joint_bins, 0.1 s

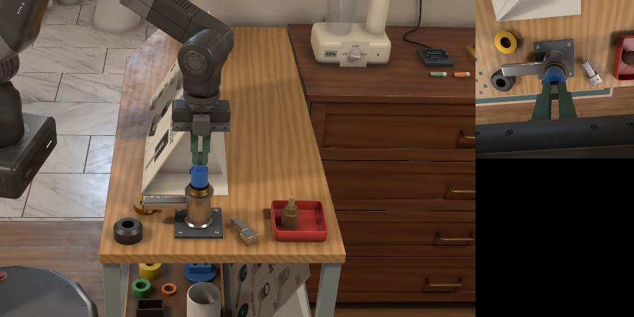R joints 12 41 73 1 66 -115, 589 -165 169, 0 0 -100, 98 22 0, 9. Torso joints 481. Base. Camera 833 -1473 1031, -11 83 -54, 99 16 5

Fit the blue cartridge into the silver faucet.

128 130 129 128 125 128 0 128 128 128 128
